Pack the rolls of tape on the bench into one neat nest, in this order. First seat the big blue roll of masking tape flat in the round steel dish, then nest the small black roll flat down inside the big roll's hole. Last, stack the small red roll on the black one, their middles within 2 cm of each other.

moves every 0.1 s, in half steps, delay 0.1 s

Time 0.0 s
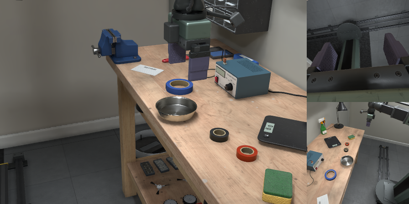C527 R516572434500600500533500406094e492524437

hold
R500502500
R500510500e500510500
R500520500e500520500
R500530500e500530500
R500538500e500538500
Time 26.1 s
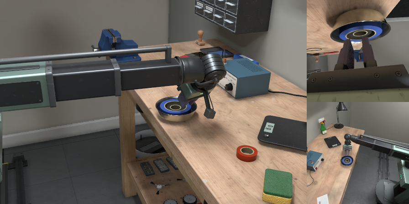C527 R528635515469583547416500445034e519595486

R568528415473500483540
R567526417473500483531
R566522414473500483500
R568518415474500481500
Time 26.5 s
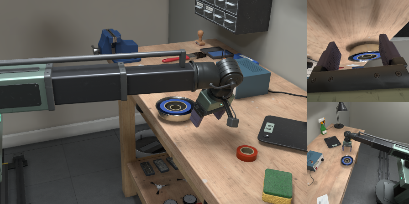C527 R543640496480593530416500445079e527595477

R568514415474500481500
R568512415473500483500
R568510415473500483500
R563508419473500483500
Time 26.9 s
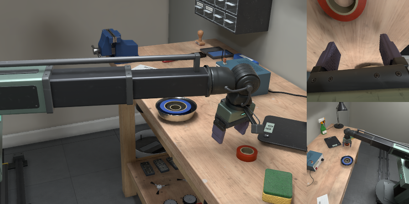C527 R555643479491599513416500445079e534595471

R547504438480500486500
R529500463486500491500
R514498485
R504500495
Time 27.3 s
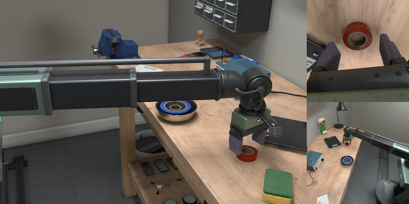C527 R565643468500600500416500445079e540595466

hold
hold
R500502500
R500510500e500510500
R500522500e500522500
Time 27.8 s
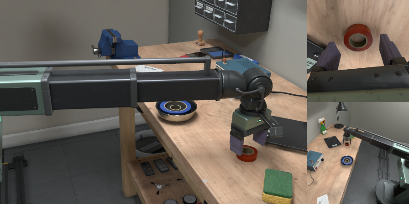C527 R565644468500600500416500445079e540596466

R502528501e500528500
R502522501e500522500
hold
hold
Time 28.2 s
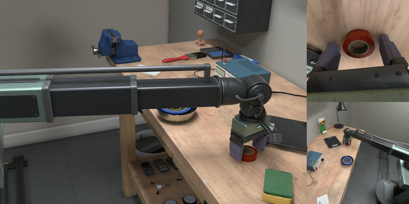C527 R565649468500600500416500445079e540600466

hold
hold
R500500500500500500472
hold
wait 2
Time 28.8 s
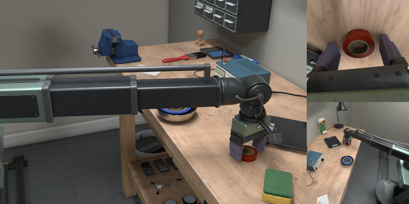C527 R565648468500600500416500445069e540600466

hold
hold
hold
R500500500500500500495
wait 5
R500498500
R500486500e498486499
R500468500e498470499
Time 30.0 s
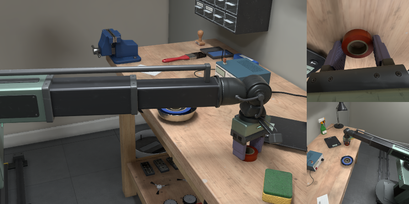C527 R565648468500600500416500445055e540600466

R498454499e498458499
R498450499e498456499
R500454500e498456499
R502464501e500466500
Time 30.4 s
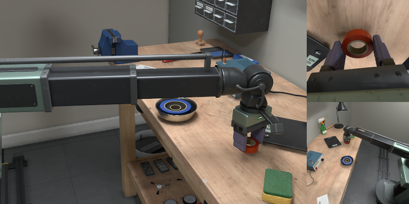C527 R565640468500600500416500445056e540591466

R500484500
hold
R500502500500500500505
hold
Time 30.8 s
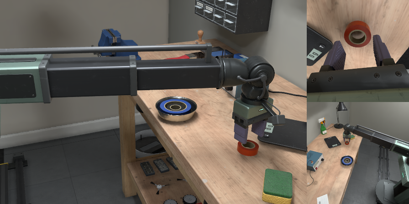C527 R565636468500600500416500445050e540587466

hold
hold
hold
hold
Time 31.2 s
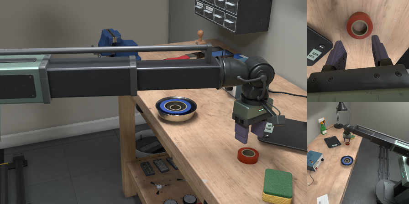C527 R565636468500600500416500445052e540587466

hold
R501500494500500500528
R501500489
R500500487
R500500487
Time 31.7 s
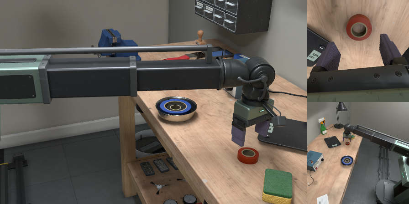C527 R565636466500600500416500445080e540587464

hold
hold
hold
R500504500
R500518500e500518500
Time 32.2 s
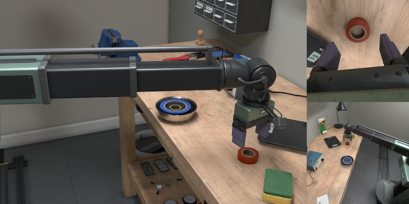C527 R565636465500600500416500445080e540587463

R500532500e500532500
R500538500e500538500
R500532500e500532500
R500518500e500518500
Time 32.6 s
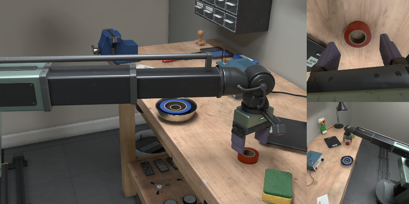C527 R565641465500600500416500445080e540593463

R500504500
hold
hold
hold
R500502500
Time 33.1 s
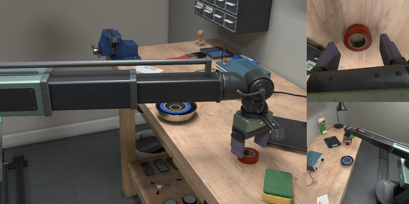C527 R565644465500600500416500445080e540595463

R500512500e500512500
R500524500e500524500
R500528500e500528500
R500518500e500518500
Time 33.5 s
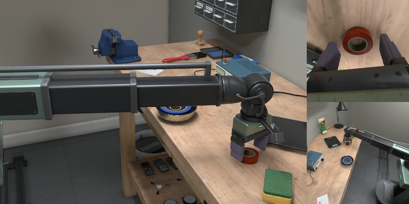C527 R565648465500600500416500445080e540599463

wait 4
R500500500500500500472
hold
hold
hold
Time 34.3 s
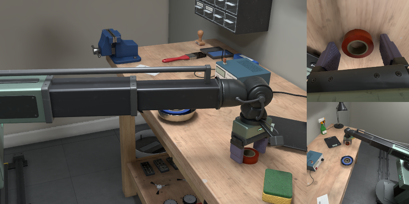C527 R565648465500600500416500445080e540600463

hold
hold
hold
hold
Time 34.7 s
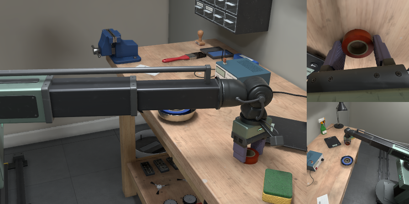C527 R565648465500600500416500445057e540600463

R500500500500500500493
R500500500500500500504
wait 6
R500488500e500488500
R500472500e500472500
R500456500e500460500
R500450500e500456500
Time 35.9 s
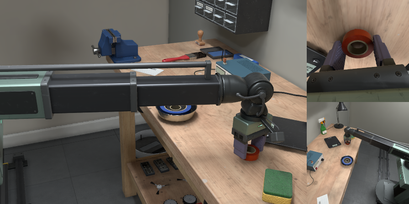C527 R565644465500600500416500445057e540597463

R500452500e500456500
R500462500e500462500
R500480500e500480500
hold
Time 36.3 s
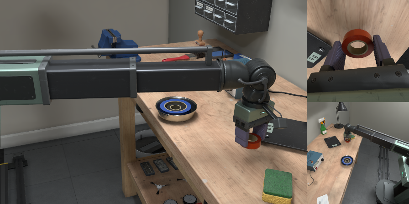C527 R565635465500600500416500445057e540587463

hold
hold
hold
R492500512
R480500528
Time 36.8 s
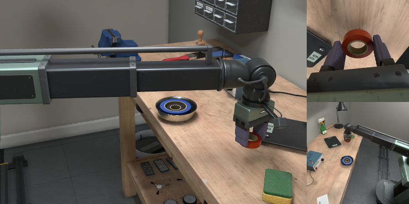C527 R565636465500600500416500445057e540587463

R459498553
R443500572
R435500584
R437500585
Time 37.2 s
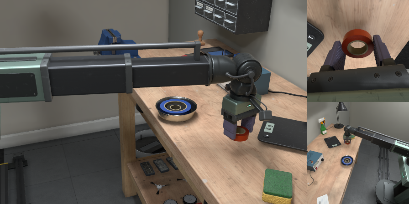C527 R556635476500600500416500445057e532587473

R437500585
R437500585
R437500585
R438500583
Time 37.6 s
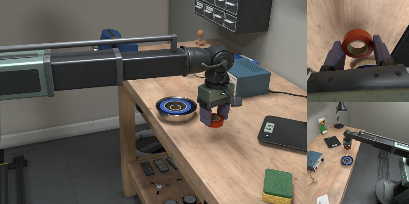C527 R541636497500600500416500445057e515587493

R436500582
R436500582
R437500585
R441500581
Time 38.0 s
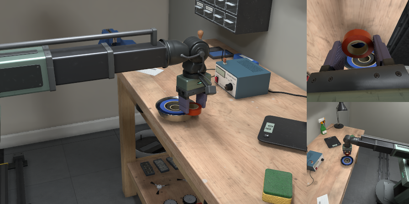C527 R528636513500600500416500445057e505587504

R456500559
R472500535
R488500516
hold
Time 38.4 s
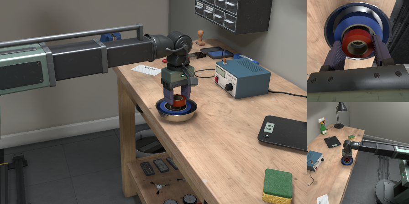C527 R518636526500600500416500445057e496587515

hold
hold
hold
R500508500e500508500
R500522500e499522502
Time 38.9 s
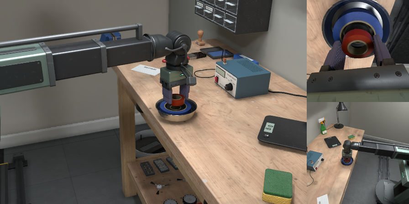C527 R518636527500600500416500445057e496587516

R500530500e499530502
R500522500e500522500
hold
hold
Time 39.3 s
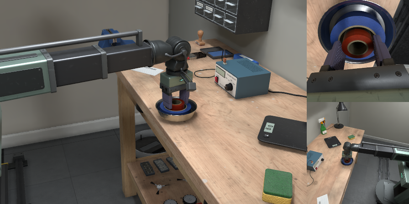C527 R518640527500600500416500445057e496592516

R500500500500500500517
hold
hold
hold
hold
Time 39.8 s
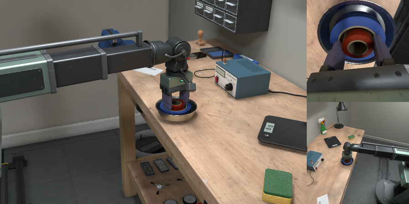C527 R518641527500600500416500445064e496592516

hold
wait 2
R500496500
R500486500e500486500
R500470500e500470500
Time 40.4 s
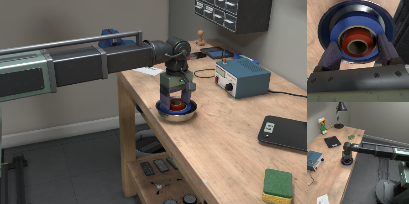C527 R518639527500600500416500445074e496591516

R500454500e500460500
R500446500e500456500
R500442500e500456500
R500444500e500456500
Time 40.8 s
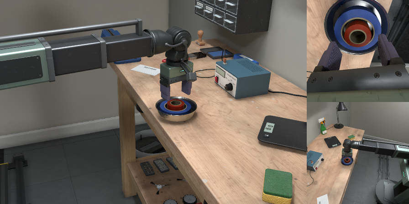C527 R518631527500600500416500445074e496583516

R500452500e500456500
R500466500e500468500
hold
hold
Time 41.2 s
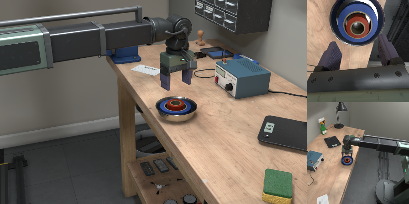C527 R518623527500600500416500445074e496574516

hold
hold
hold
hold
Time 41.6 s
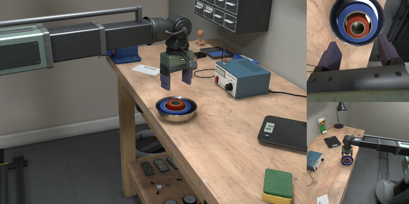C527 R518623527500600500416500445074e496574516

hold
hold
hold
hold
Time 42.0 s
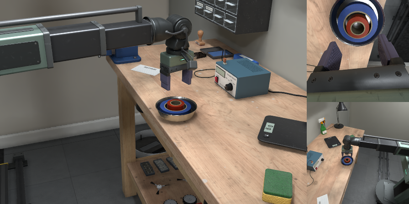C527 R518623527500600500416500445074e496574516

done
